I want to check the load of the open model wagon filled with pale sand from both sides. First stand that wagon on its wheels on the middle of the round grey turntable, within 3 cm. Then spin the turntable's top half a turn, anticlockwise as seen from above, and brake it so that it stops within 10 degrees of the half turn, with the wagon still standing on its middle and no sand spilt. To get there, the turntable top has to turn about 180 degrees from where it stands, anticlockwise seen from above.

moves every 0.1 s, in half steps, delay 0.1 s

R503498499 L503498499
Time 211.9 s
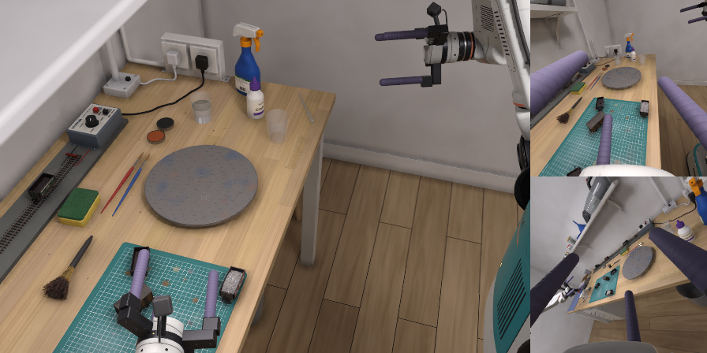C543 R557663517400507502502502600116e588580467 L456681383501507600600493500116e510624255

R497502496
R489508490
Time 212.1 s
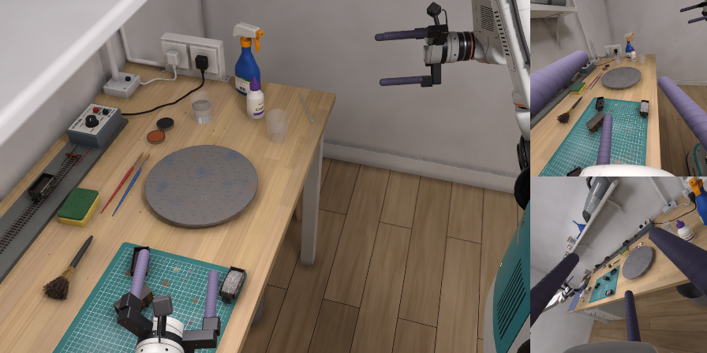C543 R557663517400508502502502600116e588580467 L456681383501507600600493500116e510624255

R476518481
R460530473 L501498498
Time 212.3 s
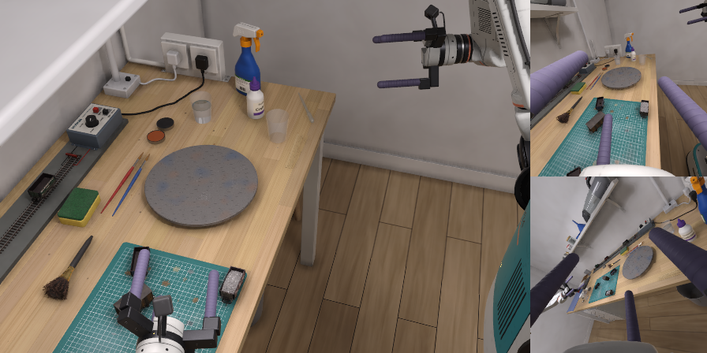C543 R555664516400507502502502600116e587580467 L456681383501507600600493500116e510624255

R445542463504498497500
R434550453508496493500
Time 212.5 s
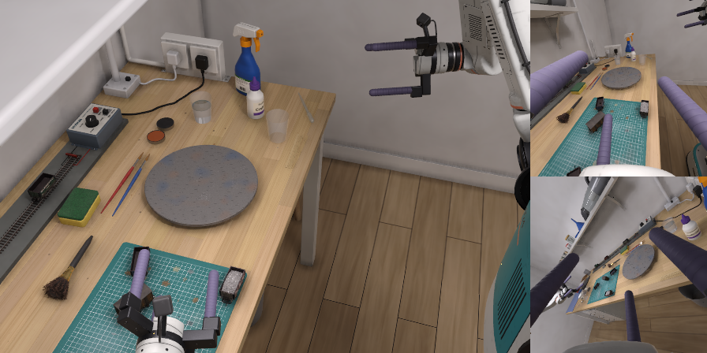C543 R550668513400508501502501600116e583582467 L456681383501507600600493500116e510624255

R434552445514490487500
R441548445519486481500
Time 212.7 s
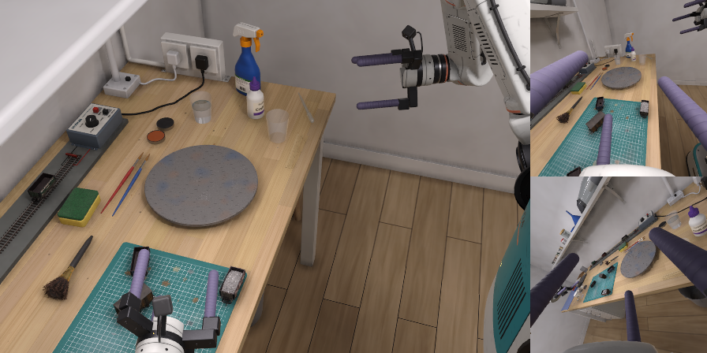C543 R542674507401511499499498600116e576584465 L456681383501507600600493500116e510624255

R445544445523484478500
R445540445523484478496
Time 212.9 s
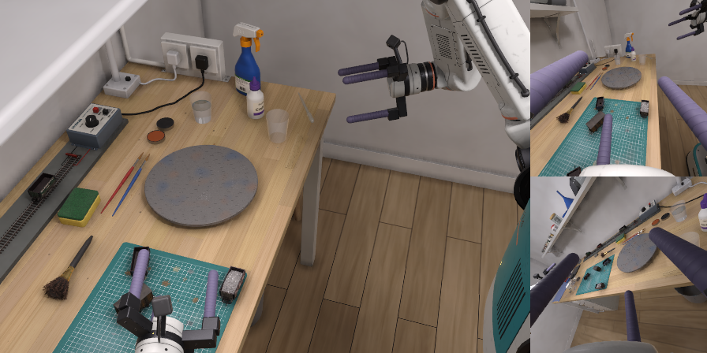C543 R535680501402519495493490599116e568587460 L456681383501507600600493500116e510624255

R446538443523484478500
R450536440524484476494
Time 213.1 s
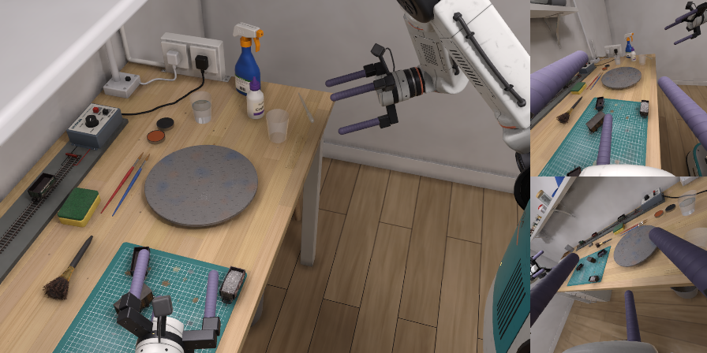C543 R529684495404528491485482597116e559590452 L456681383501507600600493500116e510624255

R452534439525484477500e453520395
R451532439524484479500e487494408
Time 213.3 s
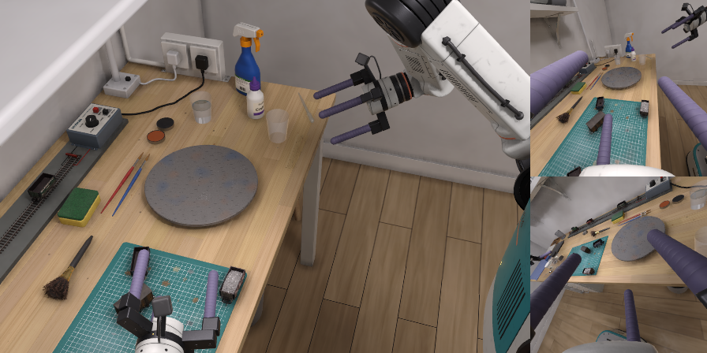C543 R523689489408538488477475594110e550594440 L456681383501507600600493500116e510624255

R466522458517488484500e511480443
R489508483e526472489
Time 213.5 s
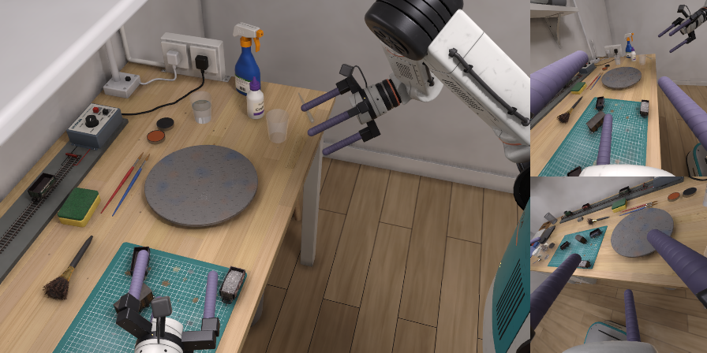C543 R517692482412545486469469590110e549593430 L456681383501507600600493500116e510624255

Re533468519
Re537466528
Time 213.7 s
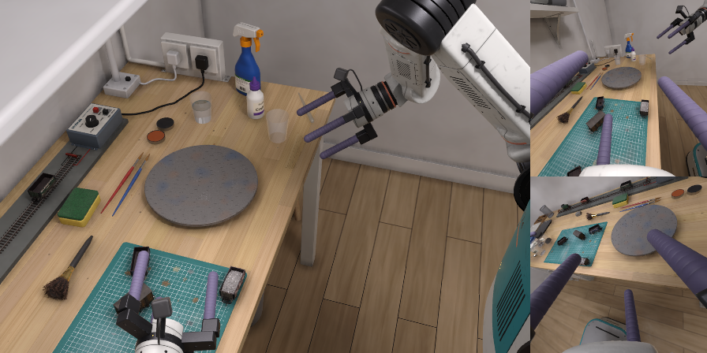C543 R516693481413547486468468589110e552590428 L456681382501507600600493500116e510624255

Re541468530
Re541470530
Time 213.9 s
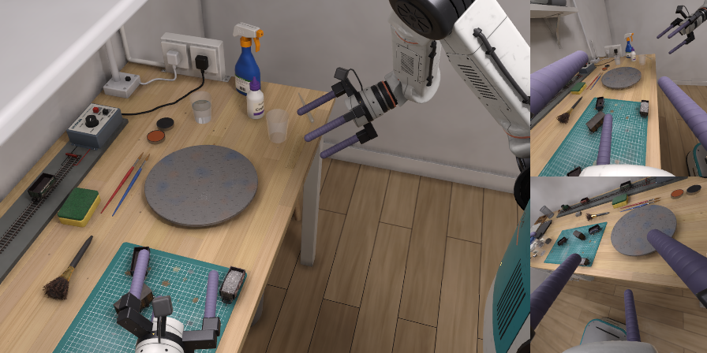C543 R517693481413547486468468589110e556586432 L456681383501507600600493500116e510624255

Re541472530
Re543474531
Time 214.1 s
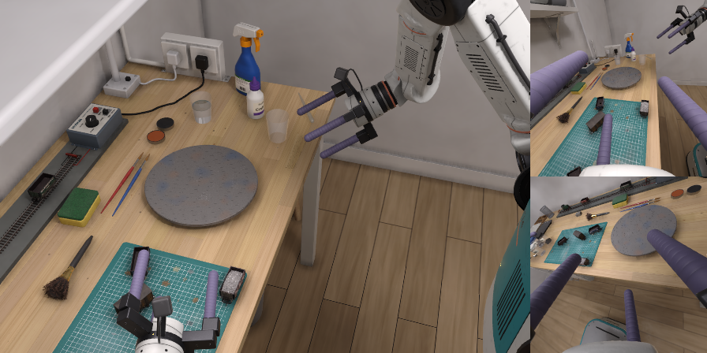C543 R517693481413547486468468589110e562582435 L456681383501507600600493500116e510624255

R500500496502498496500e536478521
R483510471510492489500e500492466
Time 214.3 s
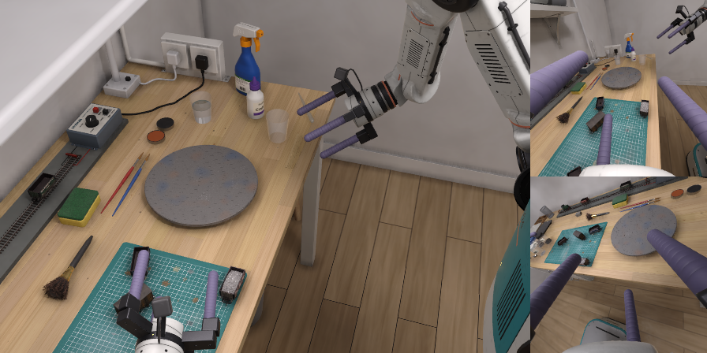C543 R517693481413547486468468589110e567579439 L456681383501507600600493500116e510624255

R465520446518488482497e479500419
R454524431523484478500e494494416
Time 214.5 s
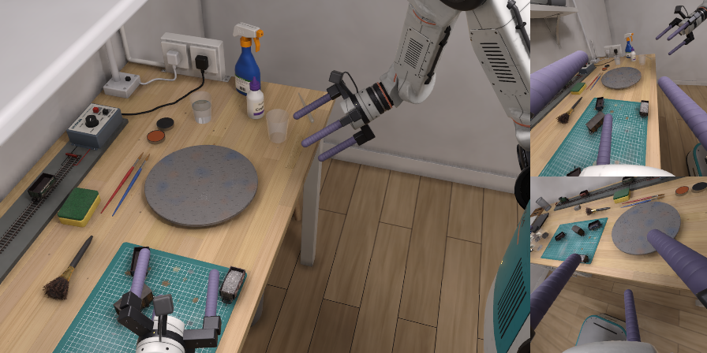C543 R514695477416552485463465586110e568578437 L457681383501507600600493500116e510624255

R457520431525484477495e518482430
R463516432525484477500e528480440
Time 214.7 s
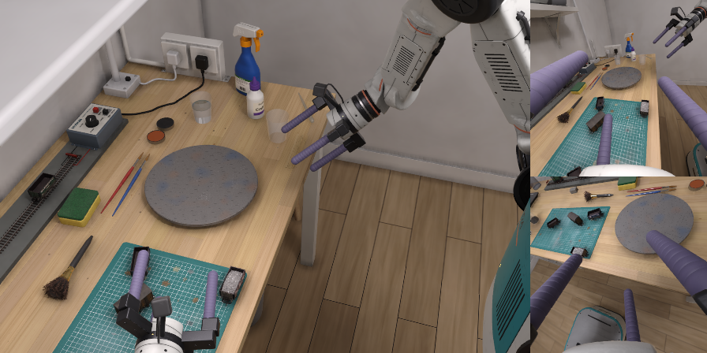C543 R508697469422561485454461580105e567577427 L456681383501507600600493500116e510624255

R468512436523484478500e531480457
R477508457515490485500e544476516
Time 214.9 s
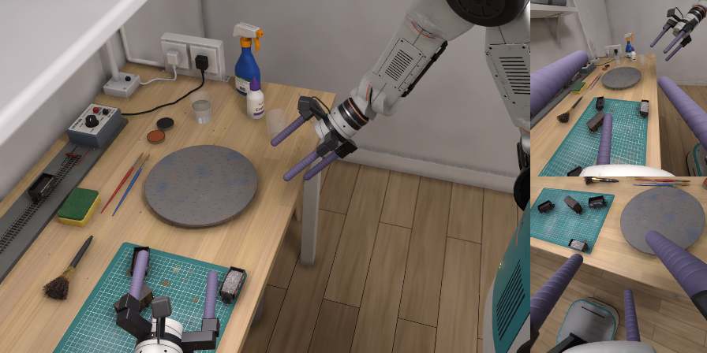C543 R504699461429569487446458573105e571575421 L456681382501507600600493500116e510624255

R487504477508494493500e562472577
R496502487505496496500e560478589
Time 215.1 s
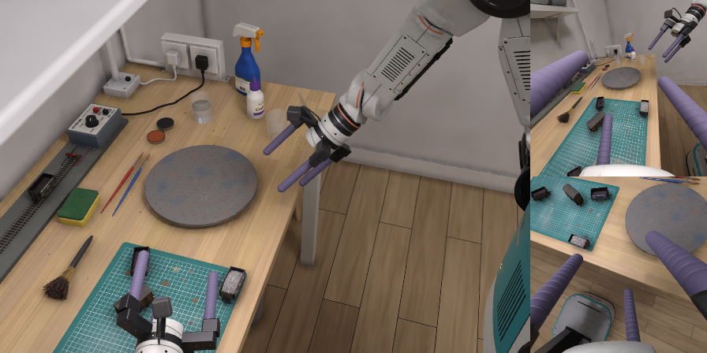C543 R501700457432573488442457569105e575572421 L456681382501507600600493500116e510624255

R497498487505496496500e545488570
R495498484505496496500e531496554
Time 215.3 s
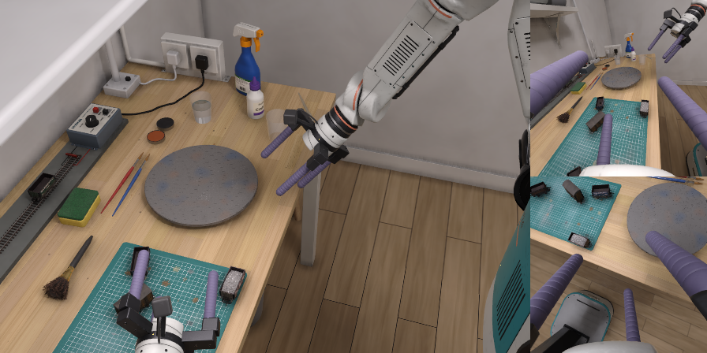C543 R501700456434574488440457568105e583569431 L456681383501507600600493500116e510624255

R493500483505496494500e519500546
R492500485505496494500e516502540
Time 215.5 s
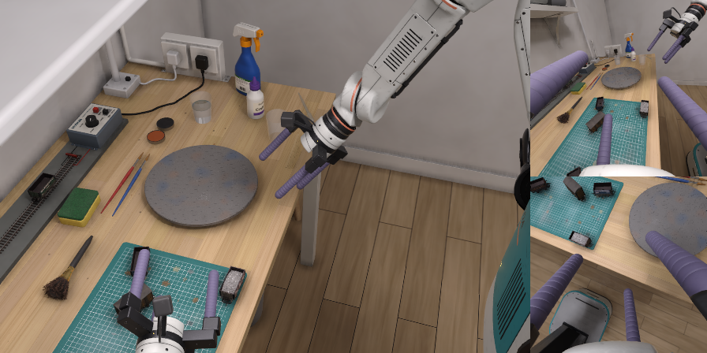C543 R500700454435575489439457566105e587568436 L456681383501507600600493500116e510624255

R494500486505496496500e511504535
R496502487505498496497e509506531
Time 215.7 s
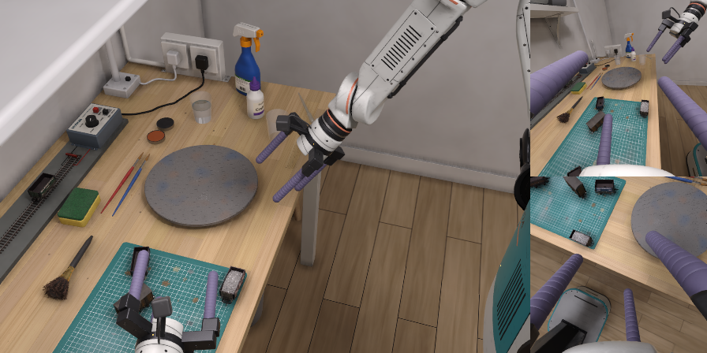C543 R499701452437577490437457564105e589568440 L456681382501507600600493500116e510624255

R490502475508496493500e505508539
R483506460513490489500e499514549
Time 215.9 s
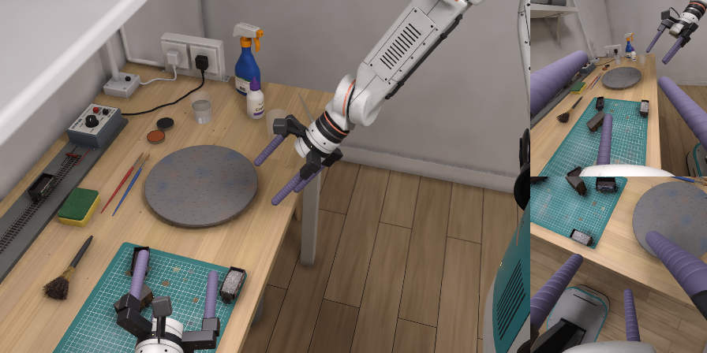C543 R498701450439579491435457563104e590569443 L456681383501507600600493500116e510624255

R476506450517488484500e486520545
R469508441519486481500e467522524
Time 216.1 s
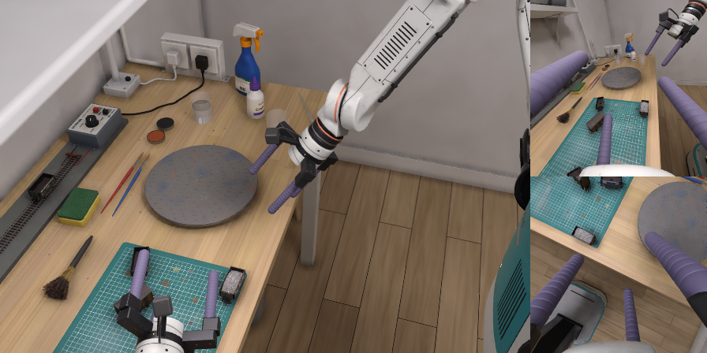C543 R495702445443582493430457557102e590570448 L456681383501507600600493500116e510624255

R467510433522484480500e445518494
R464516425524482476500e428518461
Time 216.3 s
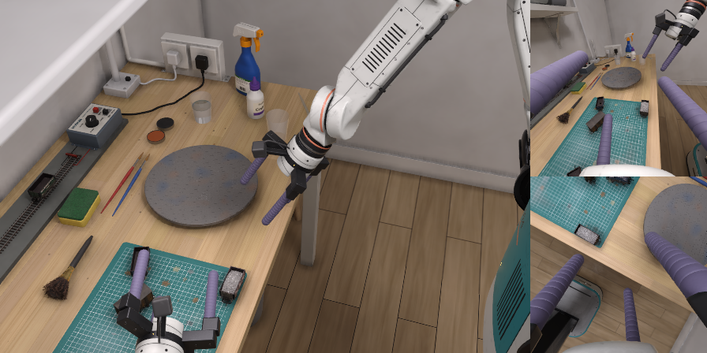C543 R492703439450586496425458551102e588572450 L456681383501507600600493500116e510624255

R462518429524484476500e422518433
R462524431522484480500e421522418
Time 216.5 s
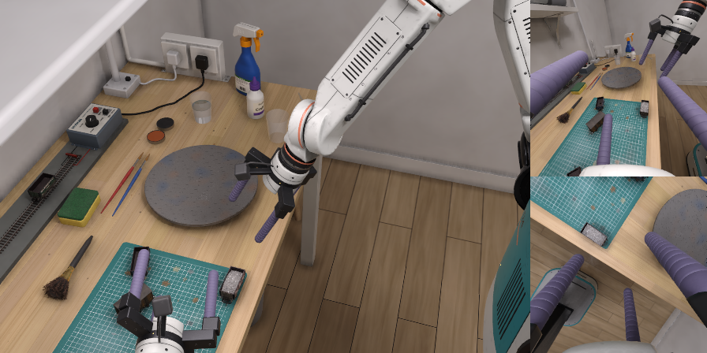C543 R487705431458591502417461541102e580573446 L456681383501507600600493500116e510624255

R460530434520486483500e423530418
R462538447513492489500e429538436
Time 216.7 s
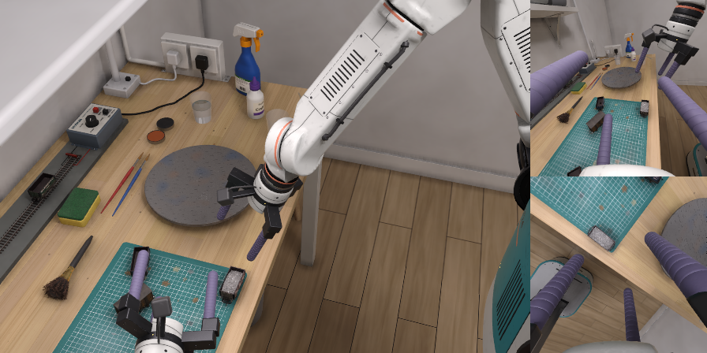C543 R482708423465594507412465533102e572575437 L456681382501507600600493500116e510624255

R464542461505496496500e439540457
R473542479500498500500e450534474
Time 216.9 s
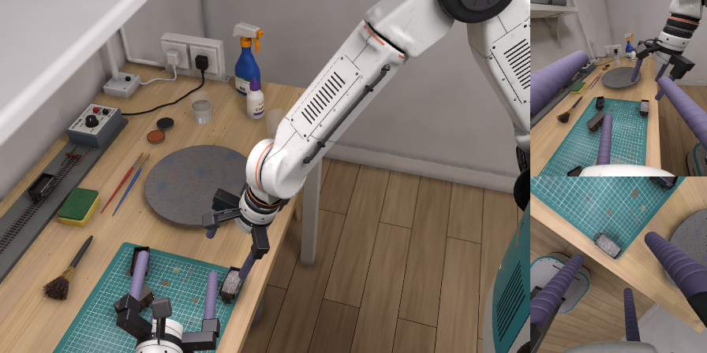C543 R478713417469595510410467530102e565579429 L456681382501507600600493500116e510624255

R483538494e462530487
R490526502
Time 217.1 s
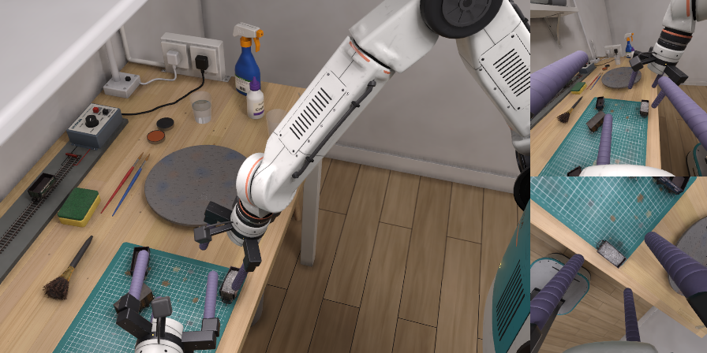C543 R475718415469595510410468529102e559582425 L456681383501507600600493500116e510624255

R496516503
hold
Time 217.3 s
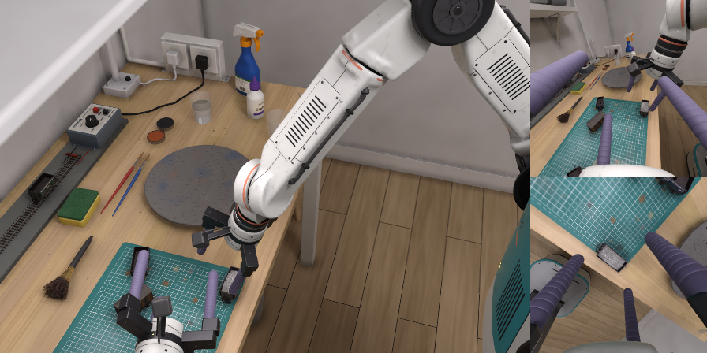C543 R474720415469595510410468529102e557585425 L456681383501507600600493500116e510624255

R501500503
hold
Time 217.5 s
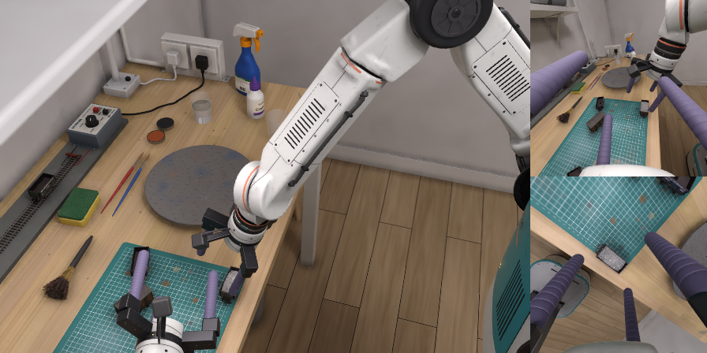C543 R474721415469595510410467529102e556585424 L456681382501507600600493500116e510624255

hold
R504498502
hold
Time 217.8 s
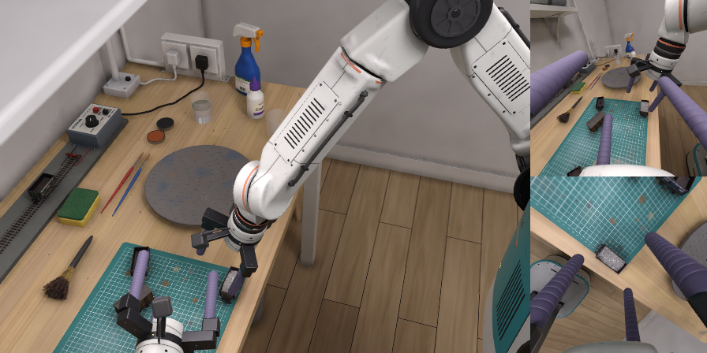C543 R474721416469594510410467529102e556585424 L456681383501507600600493500116e510624255

hold
R505496503
hold
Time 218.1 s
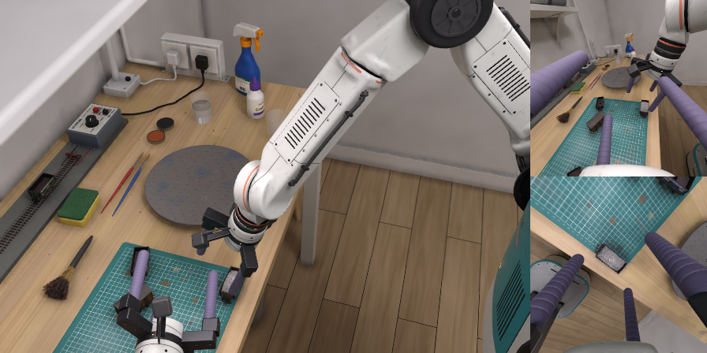C543 R474721416469594510410467529102e556585424 L456681383501507600600493500116e510624255

hold
hold
R499510502
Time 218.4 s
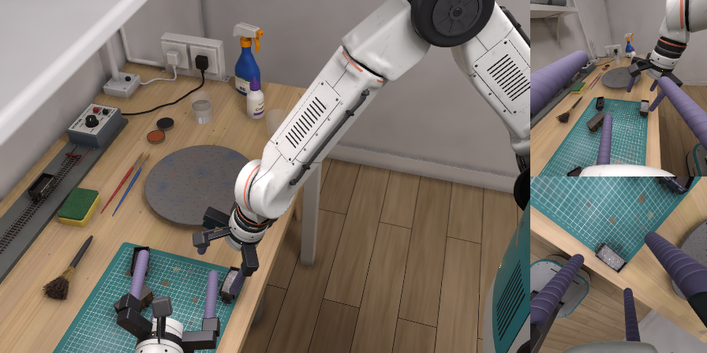C543 R474721416469594510410467529102e556585424 L456681383501507600600493500116e510624255

R495522504
R490538506500502500500
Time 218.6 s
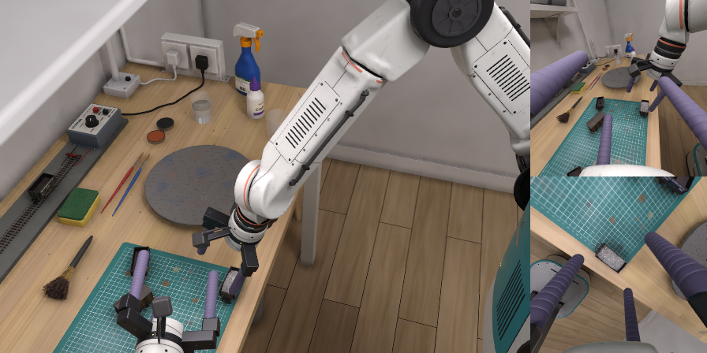C543 R474722416469594510410467529102e556585424 L456681383501507600600493500116e510624255

R485548508
R486548509
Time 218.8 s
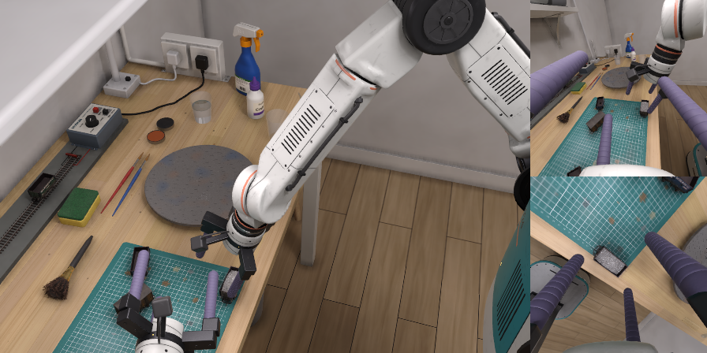C543 R472726417469595510410467530102e553588423 L456681383501507600600493500116e510624255

R490538506
R494524503
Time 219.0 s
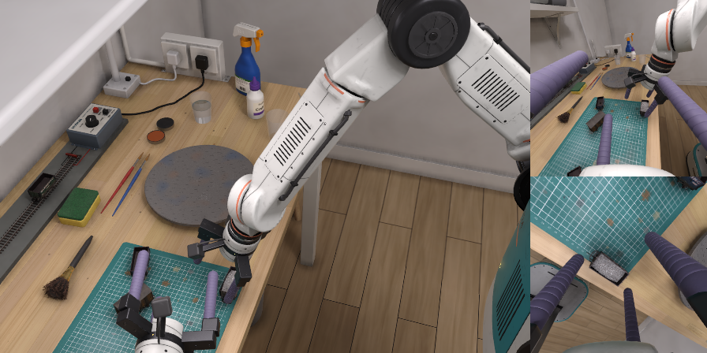C543 R470731417469595510410468530102e549592421 L456681383501507600600493500116e510624255

R496512503
R501504503
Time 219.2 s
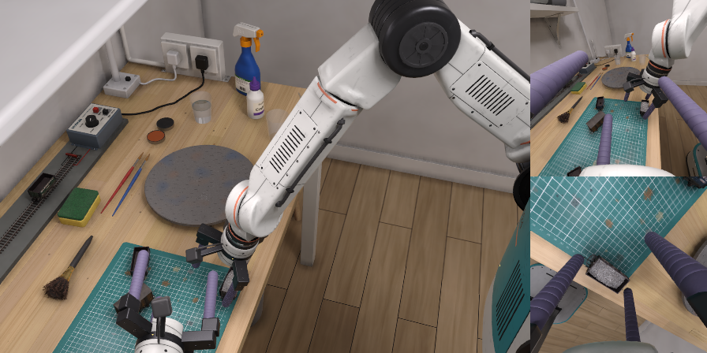C543 R469735418469595510410468530102e547594421 L456681383501507600600493500116e510624255

hold
hold
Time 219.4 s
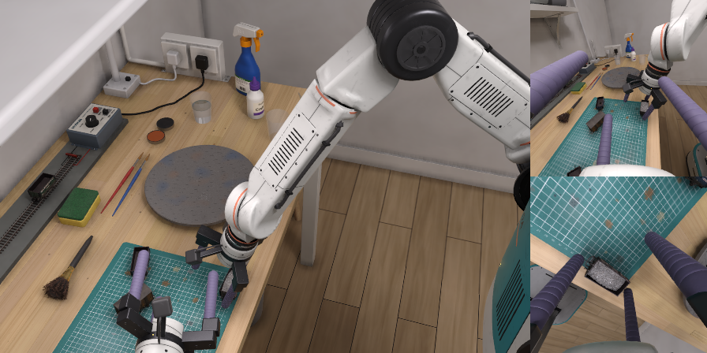C543 R469736418469595510410467530102e546595420 L456681382501507600600493500116e510624255

R502498501500500500473
hold
hold
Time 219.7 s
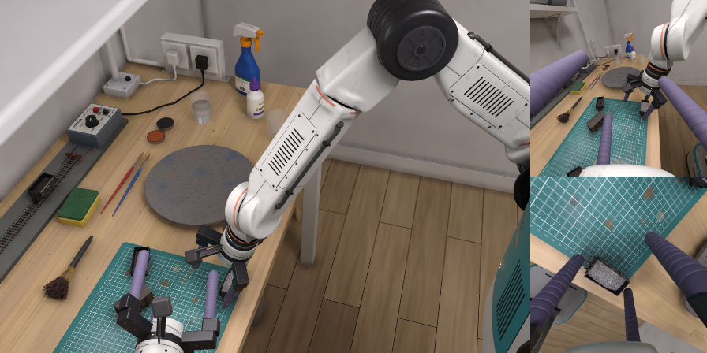C543 R469735418469595510410467530102e546595420 L456681382501507600600493500116e510624255

hold
hold
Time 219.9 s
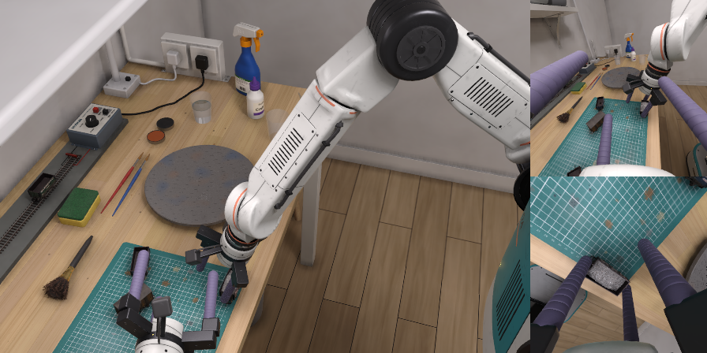C543 R469736418469595510410468530079e546595420 L456681383501507600600493500116e510624255

hold
hold
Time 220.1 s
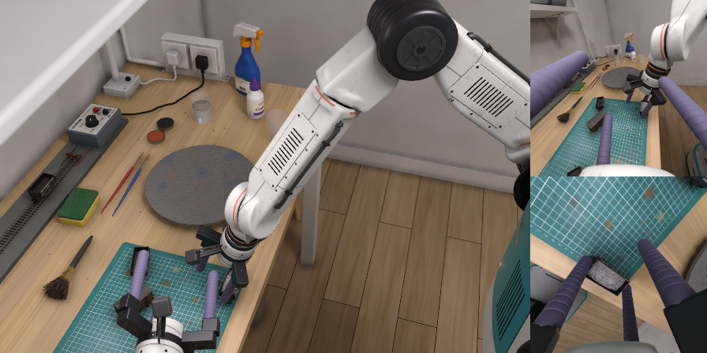C543 R469736418469595510410468530079e546595420 L456681383501507600600493500116e510624255

R504498502500500500506
hold
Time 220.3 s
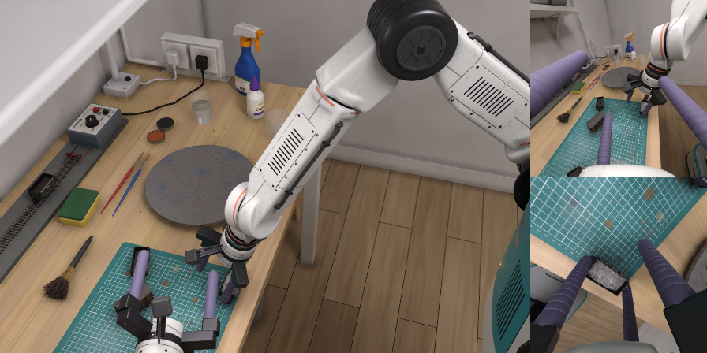C543 R469736418469595510410468530078e546595420 L456681383501507600600493500116e510624255

R502490501
R503482499e503496513
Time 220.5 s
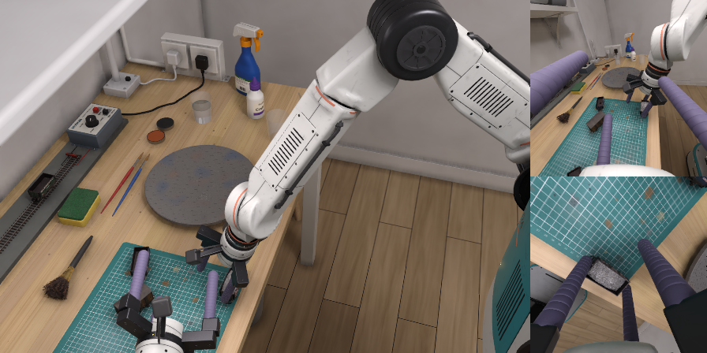C543 R469736418469595510410468530079e546595420 L456681383501507600600493500116e510624255

R503470499e509488518
R502462501e514484521
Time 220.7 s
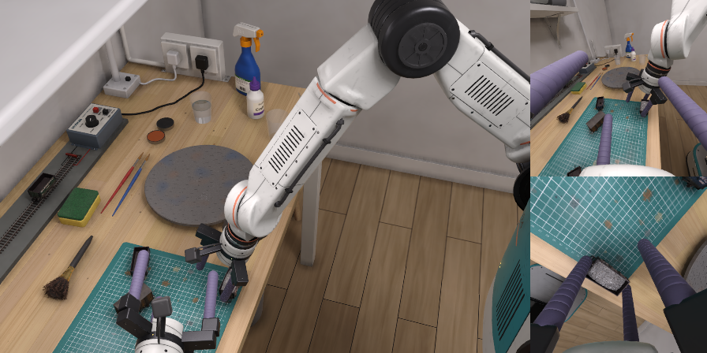C543 R469734418469595510410468530079e547594421 L456681383501507600600493500116e510624255

R504466502e512488520
R504476502e508494515
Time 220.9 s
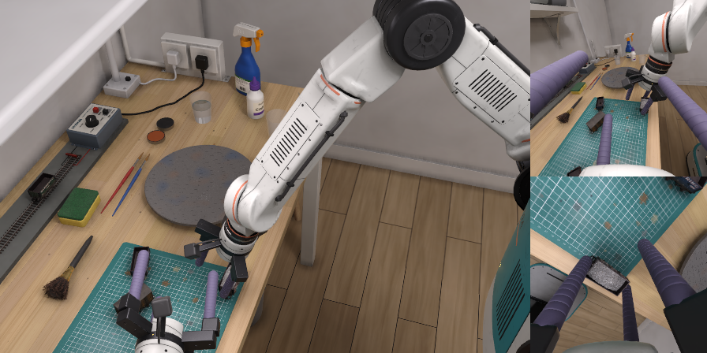C543 R469730418469595510410467530079e549592423 L456681383501507600600493500116e510624255

R502488501e501500507
Re497504505
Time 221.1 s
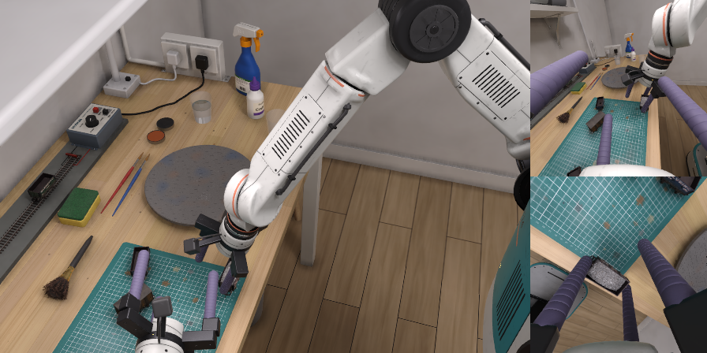C543 R469727418469595510410468530079e551590424 L456681383501507600600493500116e510624255

hold
hold
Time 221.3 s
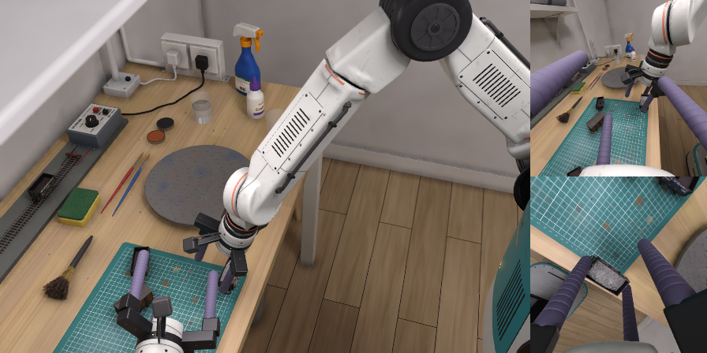C543 R469727418469595510410468530079e551590424 L456681383501507600600493500116e510624255

hold
R503492508
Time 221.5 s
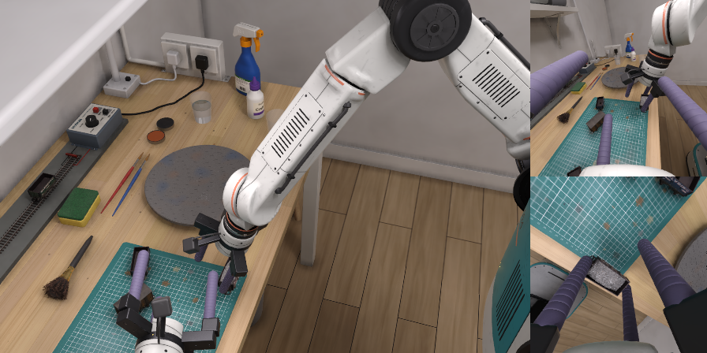C543 R469727418469595510410468530078e551590424 L456681383501507600600493500116e510624255

R498488517
R492484532
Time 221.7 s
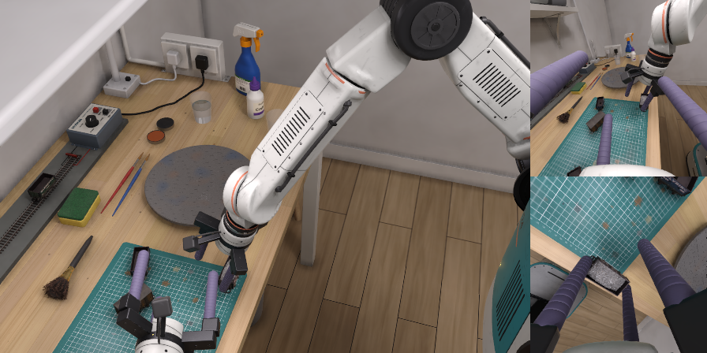C543 R469726419469595510410468530078e551590425 L456681382501507600600493500116e510624255

R489480548500502500500
R483478568e502506562
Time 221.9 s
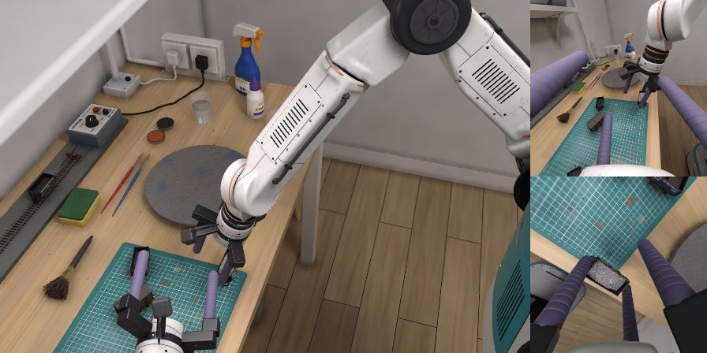C543 R468724423469595511410468530078e552590428 L456681382501507600600493500116e510624255

R479478584500504500500e502512575
R476484595e501520577
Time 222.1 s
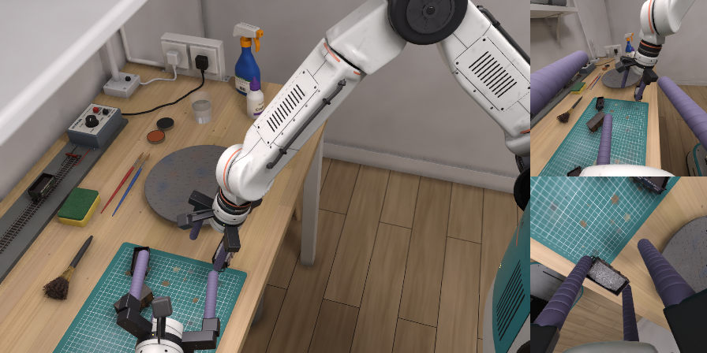C543 R465722431469595511411468531078e552590434 L456681382501507600600493500116e510624255

R472488603499504502500e500526574
R472492603e501532572
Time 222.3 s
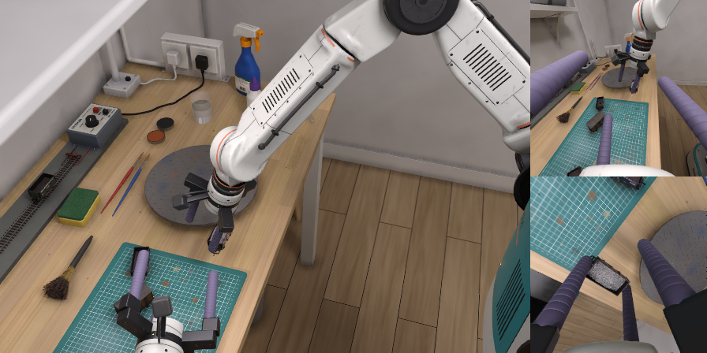C543 R462721442470595511411468532078e553592443 L456681383501507600600493500116e510624255

R474496603502504501500e498538569
R474498603502504501500
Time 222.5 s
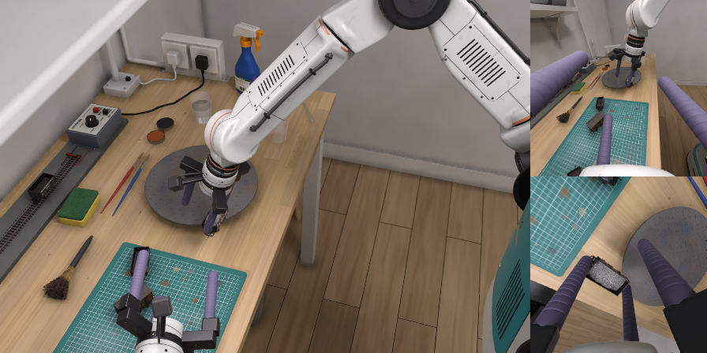C543 R459720453470595511411468533078e553595451 L456681383501507600600493500116e510624255

R474498603
R473502601502504501500
